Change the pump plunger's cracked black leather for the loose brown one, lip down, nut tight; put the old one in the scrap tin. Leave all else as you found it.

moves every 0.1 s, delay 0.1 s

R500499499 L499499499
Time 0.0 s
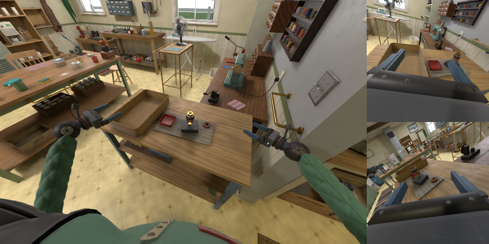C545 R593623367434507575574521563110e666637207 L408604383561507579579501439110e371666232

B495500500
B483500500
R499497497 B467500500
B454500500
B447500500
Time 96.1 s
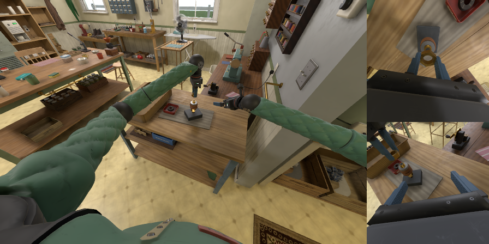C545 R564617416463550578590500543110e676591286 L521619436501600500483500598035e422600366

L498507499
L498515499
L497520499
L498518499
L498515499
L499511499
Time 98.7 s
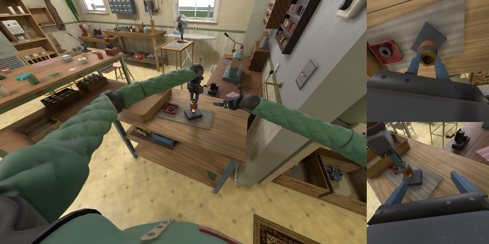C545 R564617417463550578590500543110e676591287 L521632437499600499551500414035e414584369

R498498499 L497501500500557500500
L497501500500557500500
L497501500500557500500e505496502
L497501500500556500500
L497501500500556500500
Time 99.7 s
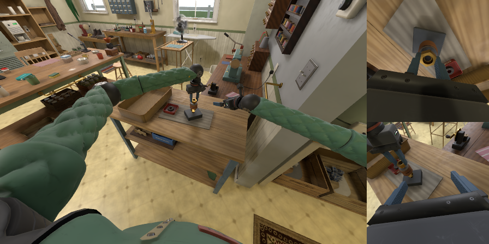C545 R564617417463550578590500543110e676591287 L521632437500600501401500489035e412575371

L497501500500558500500
L497500500500554500500
L497498500500535500500
L497495500
hold
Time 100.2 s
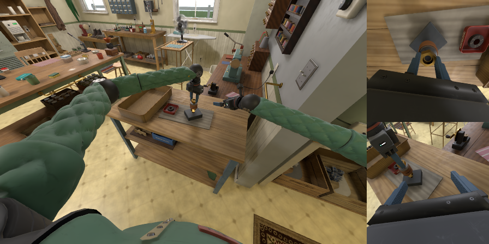C545 R564617417463550578590500543110e676591287 L521632437501600501423500564035e411572371

hold
hold
L497495500500500500517
hold
hold
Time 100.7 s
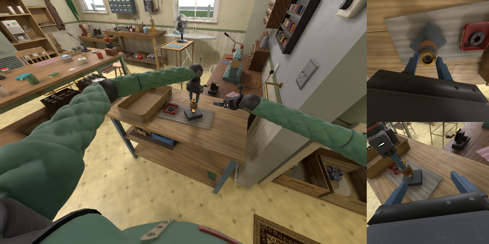C545 R564617416463550578590500543110e676591286 L521631437501600501423500564052e411572371

hold
L500499499500488500500
L500499499500466500500
L499499499500448500500
L499499499500442500500e510513500
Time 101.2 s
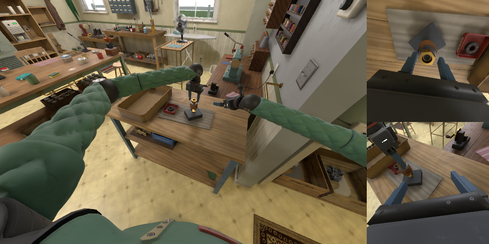C545 R564617416463550578590500543110e676591286 L521631437500600501404500529052e411573371

L499499498500441500500
L499499498500442500500
L499499499500441500500
L499499499500441500500
L499499498500441500500
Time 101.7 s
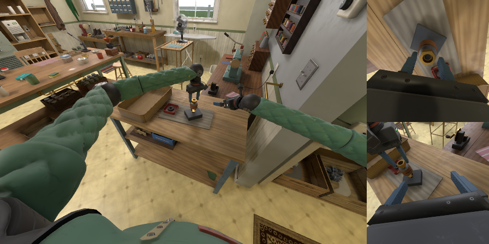C545 R564617416463550578590500543110e676591286 L521631437499600500427500431052e412577370

L499499499501442500500
L499499499501442500500
L499499499500441500500
L499499498500442500500e512516499
L499499499500442500500
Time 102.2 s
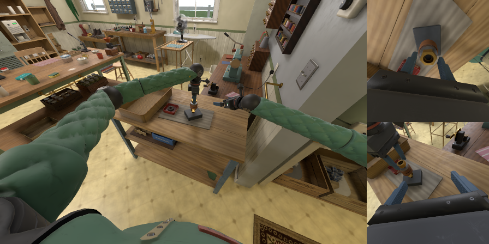C545 R564617416463550578590500543110e676591286 L521631437499600499523500403052e414582370

L499500499500442500500
L499499499501441500500
L499499498501442500500
L499499499500441500500
L499499499500442500500
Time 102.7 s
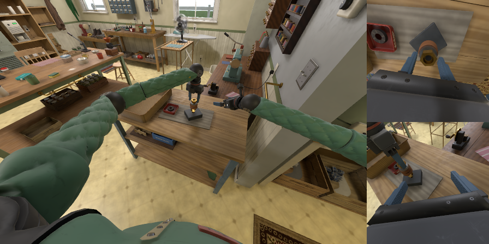C545 R564617416463550578590500543110e676591286 L521631436500600499595500470052e415588368

L499499499500441500500
L499498499500442500500e512517497
L499500498500442500500
L500500499500442500500
L500499499500441500500
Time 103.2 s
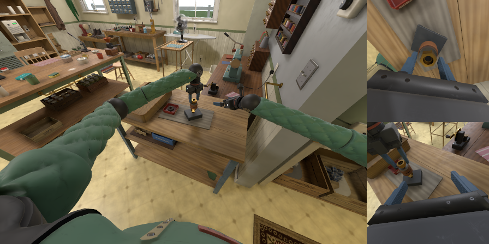C545 R564617416463550578590500543110e676591286 L521632436501600499574500567052e417596366

L499499499500449500500
L499499499500463500500
L499499499500476500500
L499498499500485500500
L499498499500491500500
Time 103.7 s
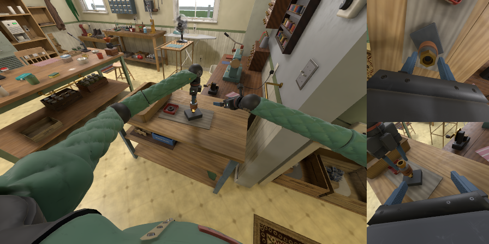C545 R564617416463550578590500543110e676591286 L521632437501600499521500598052e418601365

hold
hold
hold
L499499499500500500460
L499499499500500500460
L499498499500500500460
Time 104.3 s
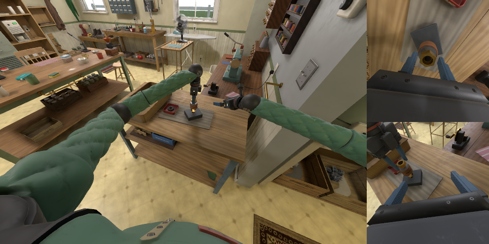C545 R564617416463550578590500543110e676591286 L521632437501600499517500598039e419601365

L499498499500500500490
L499498499500512500490
L499498499500533500490
L499498499500550500500
L499498499500555500500
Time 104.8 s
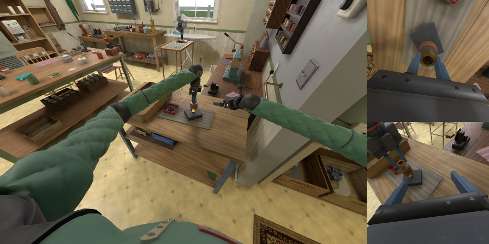C545 R564617416463550578590500543110e676591286 L521632437501600499546500589035e418598366

L498498499500556500500
L498498499500556500500e504490504
L498498499500556500500
L498498499500556500500
L498498499500558500500
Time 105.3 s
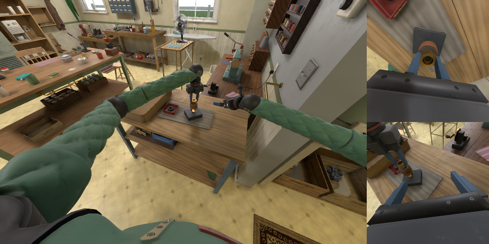C545 R564617416463550578590500543110e676591286 L521632437500600499600500510035e416591368

L498498499500557500500
L498498499500555500500
L498498499500557500500
L498498499500557500500
L498498499500557500500
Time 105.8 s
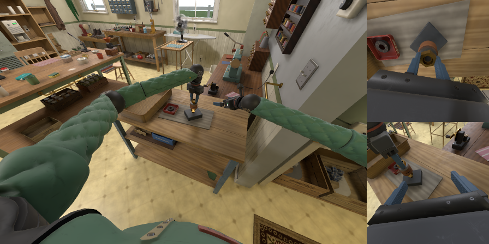C545 R564617416463550578590500543110e676591286 L521632437499600500561500421035e414584369

L497498499500557500500
L497498499500557500500
L497498499500557500500
L497498500500556500500
L498498500500556500500e506497502
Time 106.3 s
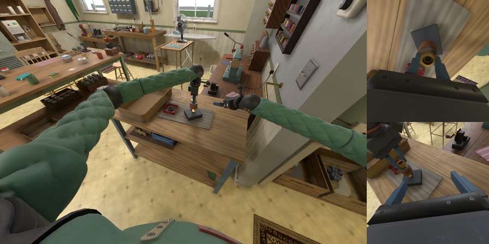C545 R564617416463550578590500543110e676591286 L521632436499600501465500406035e412579370

L498498500500556500500
L498498500500558500500
L498498500500558500500
L498498500500556500500
L498498500500555500500
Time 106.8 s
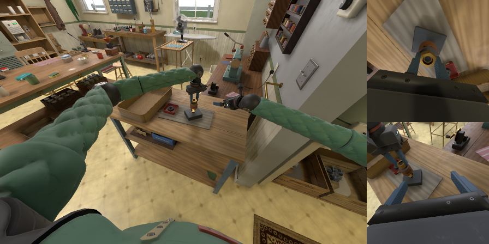C545 R564617417463550578590500543110e676591287 L521632437500600501402500480035e412575371

L498498500500556500500
L498498500500557500500
L498498500500544500500
L498498500500524500500
hold
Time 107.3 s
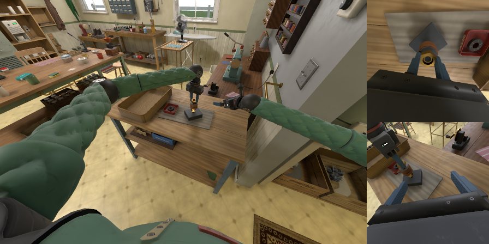C545 R564617416463550578590500543110e676591286 L521632437501600501422500563035e411572371

hold
hold
L499498500500499500517
hold
hold
L499498499500500500500
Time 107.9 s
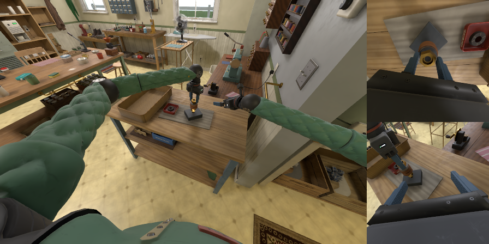C545 R564617416463550578590500543110e676591286 L521632437501600501423500564052e411572371

L498498499500488500500
L498498499500465500500
L499498499500448500500
L499499498500443500500
L499499499500441500500
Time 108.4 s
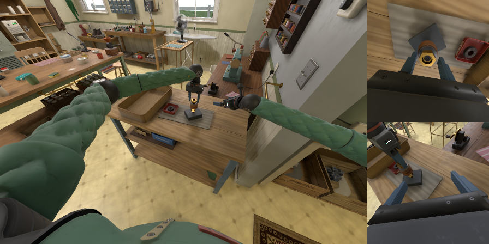C545 R564617416463550578590500543110e676591286 L521632437500600501402500519052e412574371

L499499499500441500500
L499498499500441500500e511513500
L499498498500442500500
L499498498500441500500
L499499499500441500500
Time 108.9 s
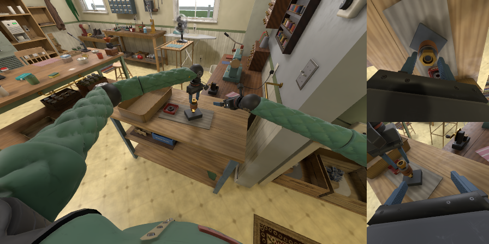C545 R564617416463550578590500543110e676591286 L521632437499600501435500424052e413578370

L499499499501442500500
L499499499501443500500
L499499498500442500500
L499498499500441500500e513516499
L499498499500442500500
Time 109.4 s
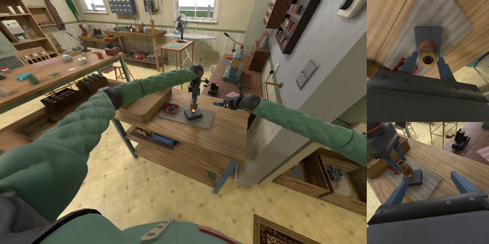C545 R564617416463550578590500543110e676591286 L521632436499600500532500405052e414583369

L499499499500441500500
L498499499500442500500
L499498499500442500500
L499499499500441500500
L499499499500441500500
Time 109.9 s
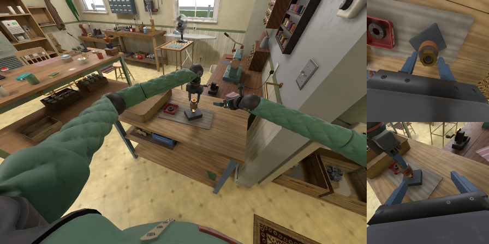C545 R564617416463550578590500543110e676591286 L521632436500600498598500480052e415590368

L499498499500442500500
L499499498500441500500
L499498499500441501500e514517497
L500498499500442500500
L500499499500449500500
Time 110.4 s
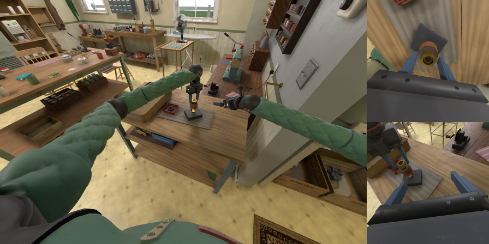C545 R564617416463550578590500543110e676591286 L521632437501600499567500574052e418598366

L499499499500461500500
L498499499500475500500
L499498499500485500500
L499498499500491500500
hold
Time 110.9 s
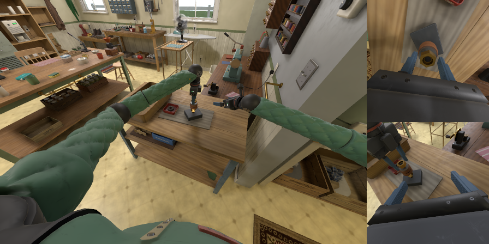C545 R564617416463550578590500543110e676591286 L521632437502600499519500598052e419601365

hold
hold
L499498499500500500460
L499498499500500500460
L499499499500500500460
L499499499500500500464
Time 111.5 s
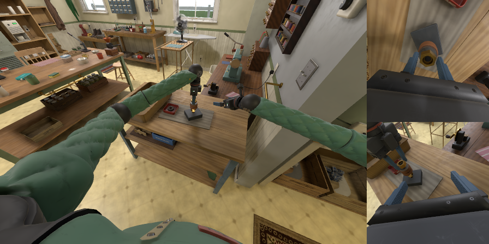C545 R564617416463550578590500543110e676591286 L521632437501600499517501599036e419601365

hold
hold
L499499499500512500500
L499499499500534500500
L499499499500550500500
L499499499500555500500
